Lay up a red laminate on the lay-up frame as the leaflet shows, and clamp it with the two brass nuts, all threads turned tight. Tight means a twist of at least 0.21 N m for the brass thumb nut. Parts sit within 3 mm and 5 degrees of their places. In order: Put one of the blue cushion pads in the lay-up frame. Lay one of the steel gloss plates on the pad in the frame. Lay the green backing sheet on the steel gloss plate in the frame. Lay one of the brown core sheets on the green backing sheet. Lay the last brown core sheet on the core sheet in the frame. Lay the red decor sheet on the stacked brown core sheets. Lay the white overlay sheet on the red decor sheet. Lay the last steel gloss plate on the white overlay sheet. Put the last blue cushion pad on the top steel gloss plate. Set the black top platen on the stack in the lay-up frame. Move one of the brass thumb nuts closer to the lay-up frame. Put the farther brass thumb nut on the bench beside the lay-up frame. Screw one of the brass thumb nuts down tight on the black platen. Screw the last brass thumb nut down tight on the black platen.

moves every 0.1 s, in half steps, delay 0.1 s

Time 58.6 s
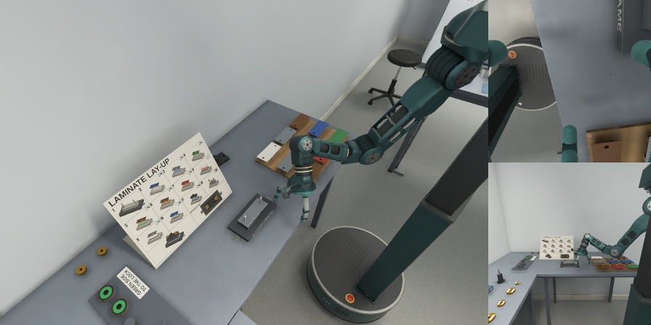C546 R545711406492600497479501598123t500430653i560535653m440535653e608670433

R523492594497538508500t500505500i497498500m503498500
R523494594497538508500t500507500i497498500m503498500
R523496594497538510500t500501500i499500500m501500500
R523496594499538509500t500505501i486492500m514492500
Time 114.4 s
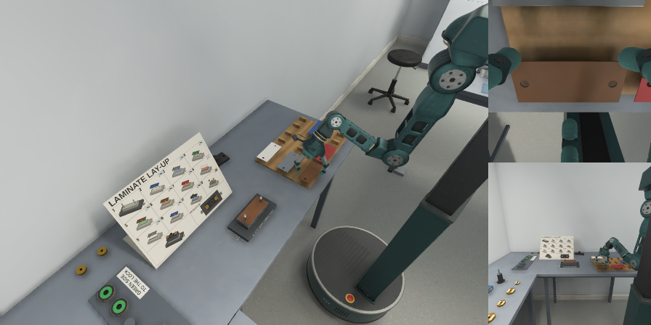C546 R568719459500600501592500540102t500441652i551530653m449530653e642683443

R497522499t500506500i494497500m505497500
R499528498t500502500i499499500m501500500
R499526498i498499500m502499500
R502516499t500505500i494496500m506496500
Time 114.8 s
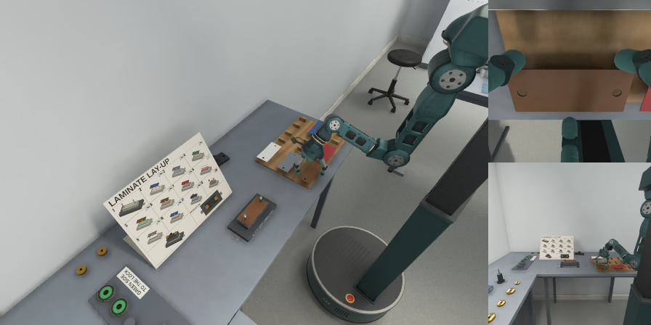C546 R567724459500600500592500540095t500445652i549528653m451528653e642683442

Rt500499500i500500499m500500499
Ri501501500
hold
Rt500507500i495497500m505497500
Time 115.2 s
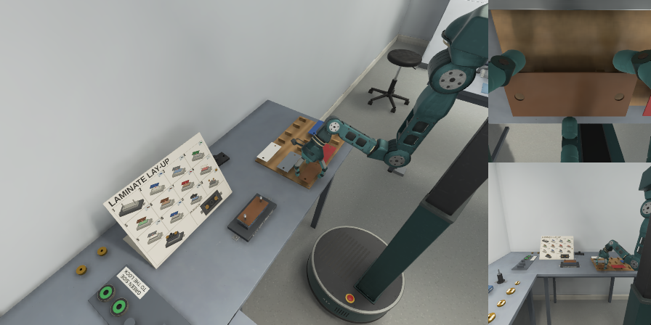C546 R567725459500600501592500540094t500444652i548528653m452528652e643683442

Ri495497500m505497500
Rt500507500i495497500
Rt500504500i496497500m504498500
Rm504498500
hold
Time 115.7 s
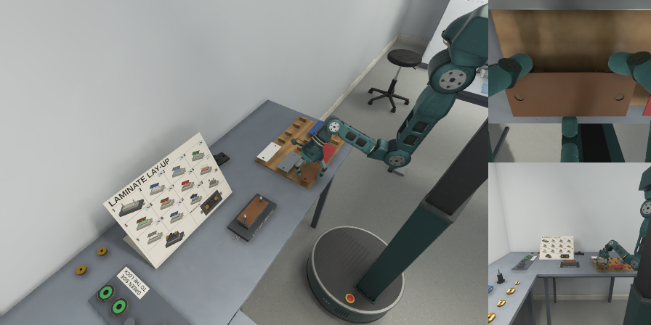C546 R567725459500600501592500540081t500452652i543525653m457525652e643683442

Ri498499500m504498500
Rt500502500i497498500
Rt500503500m504498500
Rt500504500i496498500m504497500
Rt500504499i496498499
Rt500503499
Rt500501499i498499499
R498498501
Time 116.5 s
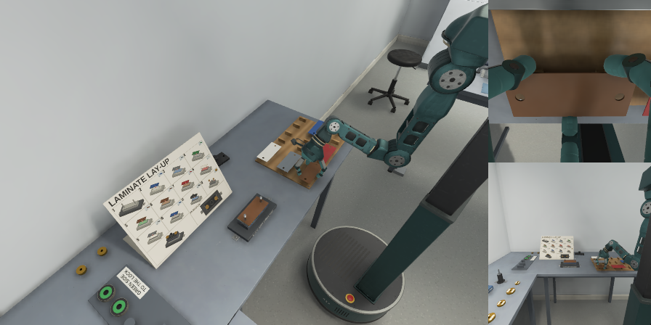C546 R567725459500600501592500540076t500455652i539523652m458525653e643683442

R497482497
R493464492499500503500
R477446481500500511500
R461440466502500521500
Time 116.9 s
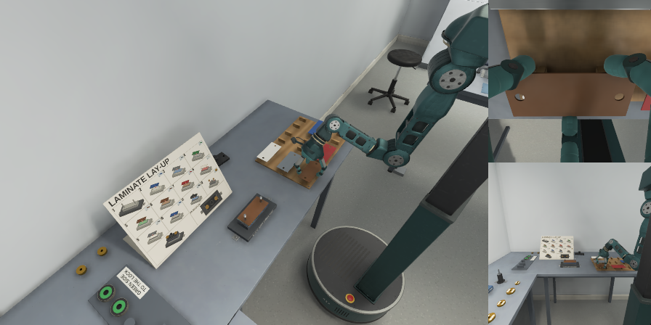C546 R566721458499600500592501540076t500455652i539523652m458524653e642683443

R441446450503500529500
R430460440501500534500
R426472435498500538500
R424478434495500536500
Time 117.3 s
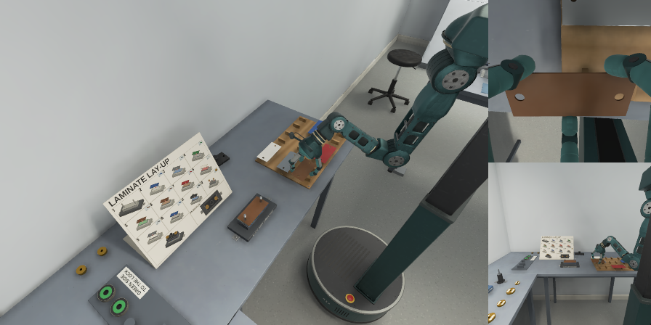C546 R555711449481598502590517540076t500455652i539523652m458524653e641683442

R422480434495500530500
R420482435494498522500
R419484433493498509500
R417486434493498494500
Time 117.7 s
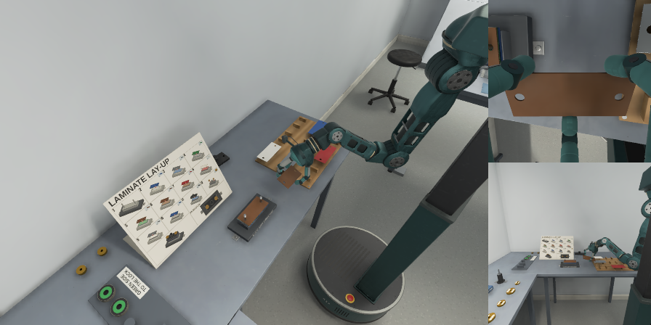C546 R538706435461592499584537540076t500455652i539523652m458524653e637683441

R415488433496500480500
R415490433499500470500
R414492431501500465500
R415494433504498466500
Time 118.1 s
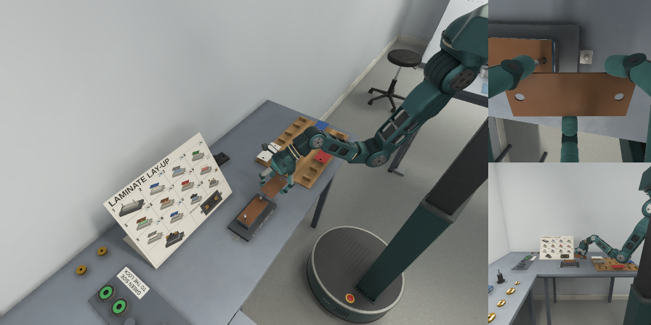C546 R521704421472596496588528539076t500455652i539523652m458524653e614677437

R424500440505500470500
R436508448504500473500
R452516461503500480500
R471524475502500488500
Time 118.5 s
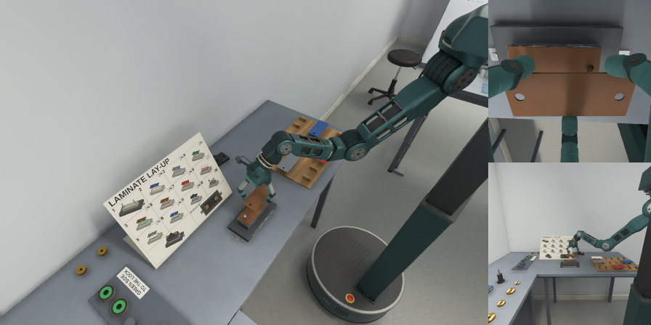C546 R506704408495600499592505540076t500455652i539523652m458524653e589659429

R487524488
hold
hold
hold
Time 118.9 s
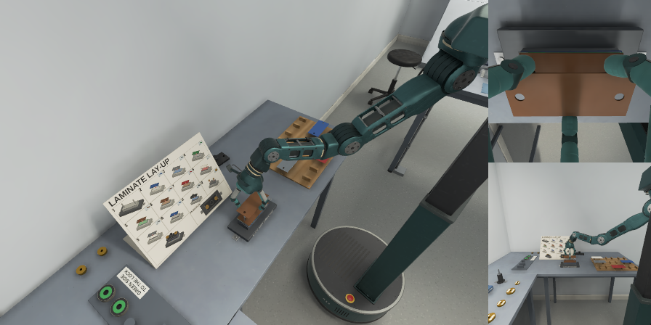C546 R502708404500600500592500540076t500455652i539523652m458524653e582651426

hold
R499508503499500496500
R501514502498500494500
R500512500
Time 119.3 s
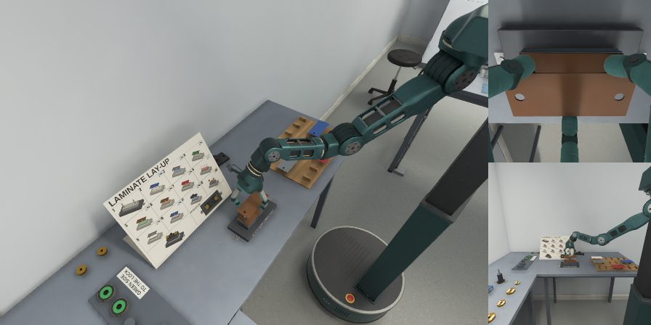C546 R502708405501600499592500540076t500455652i539523652m458524653e582651426

R500510500
R500512500
R502516499
R502530499
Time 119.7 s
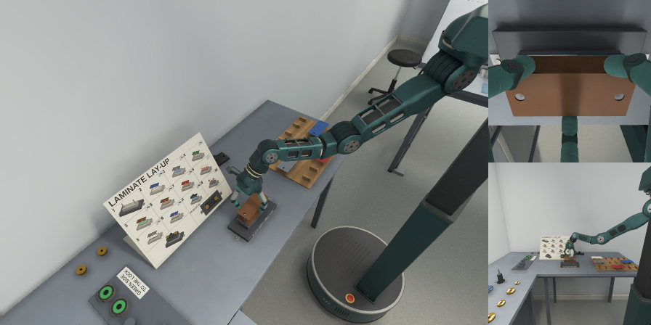C546 R502711405502600499592498540076t500455652i539523652m458524653e581650426

R500540500
R501540502
R498530501
R500516500
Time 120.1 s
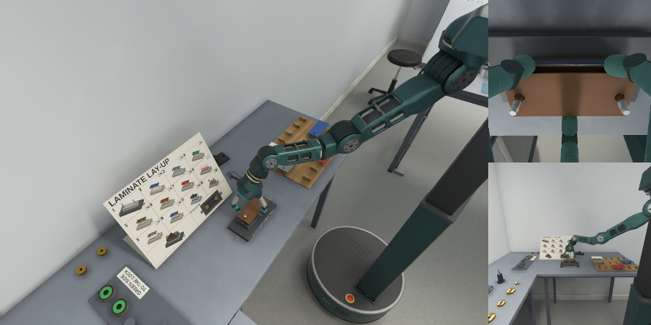C546 R502718405502600499592498540076t500455652i539523652m458524653e580649426

R500504500
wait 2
Rt500499500i501500500m501499500
Rt500501500i500500501m500500501
Rt500499500i501500500m499501500
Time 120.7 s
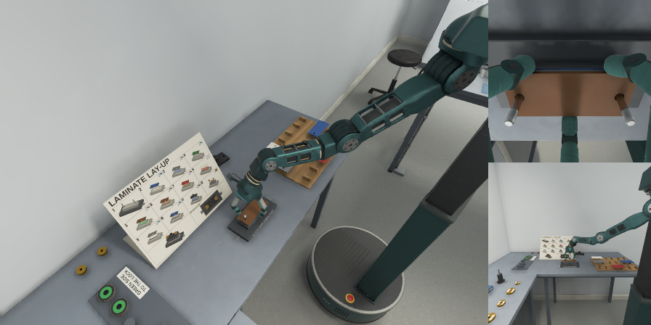C546 R502720405502600499592498540077t500454652i540523652m458524653e580648426

R501498502t500498500i501501500m499501500
R504480505t500497500i502501499m498501499
R510462509501500502500t500497500i503502500m498501500
R521458520499500509500t500491500i508505500m493504500
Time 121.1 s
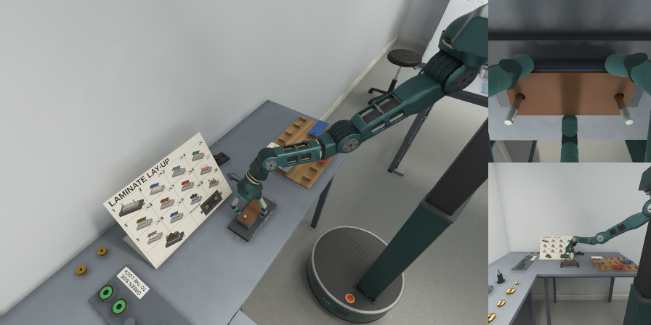C546 R502719405502600499592498540080t500453652i541524652m456526653e581649426

R534464531497500514500t500489501i510506501m492504500
R544468539496500517500m495503499
R554472547496500523500
R565478560497500529500
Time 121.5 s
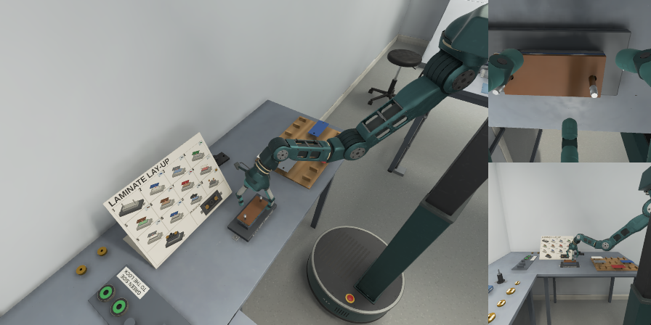C546 R508711410493600497592507540100t500442653i550529653m449529653e593663431

R574486567497500531500
R575488569498500533500
R575494569500500532500
R573496568502500532500
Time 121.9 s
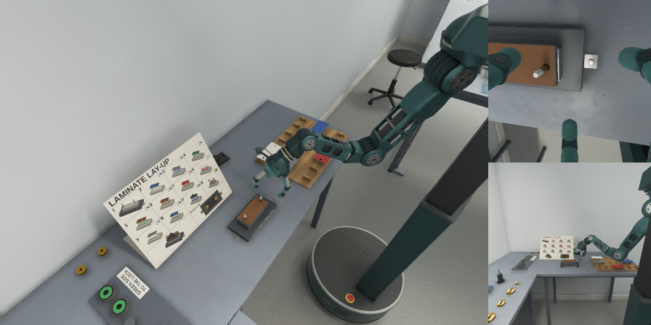C546 R521707423471596495587528539102t500441653i551530653m449530652e616677438

R571498569505502533500
R572500566506502532500
R572500566509504522500
R570500567512504513500
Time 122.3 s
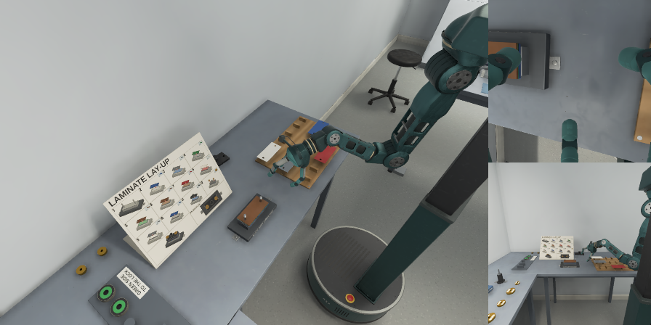C546 R536706437450586497579547540102t500441653i551530653m449530652e642683441

R571502569512504504500
R570504567512504497500
R567504566511504485500
R566504566509504475500
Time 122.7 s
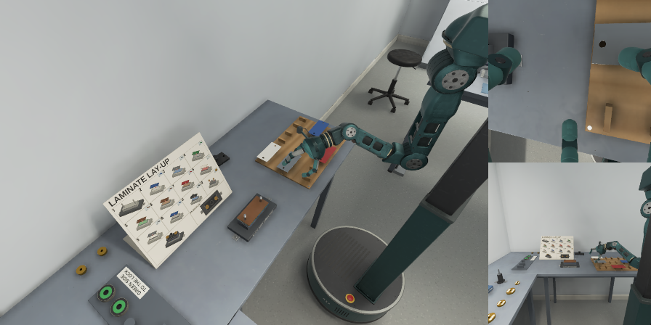C546 R551706452445583506577548541102t500441653i551530653m449530652e657683438

R566504566506504467500
R566506568504504466500
R566510568501502465500
R566512568498502464500
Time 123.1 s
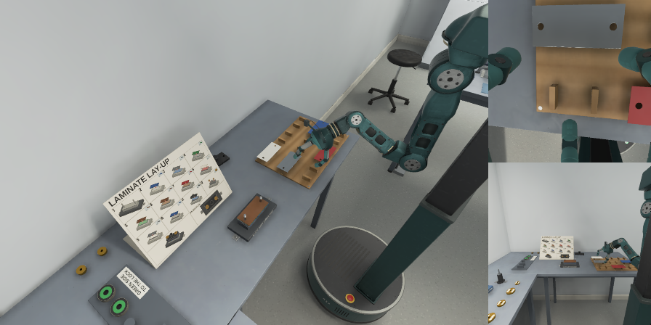C546 R565707465462592511586530542102t500441653i551530653m449530652e656683436

R566514568494502464500
R565516571490502465500
R562526568489500468500
R558536563486500471500
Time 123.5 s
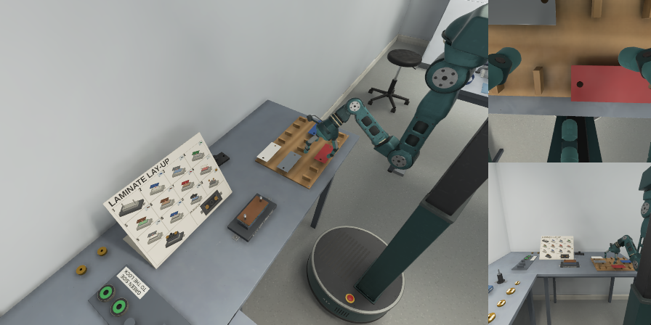C546 R580710479485599507591511540102t500441653i551530653m449530652e647684441

R544542545489500478500
R526540526
R510526509499502496500
R503510501499502498500
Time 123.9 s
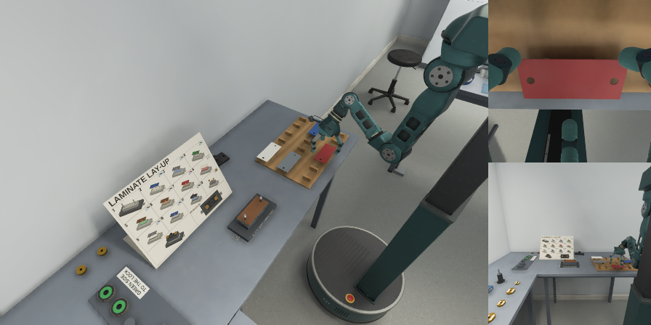C546 R589718489499600500592501540102t500441653i551530653m449530652e643683446

hold
hold
R498512501t500503500i499499500m502499501
R498524501m503498501
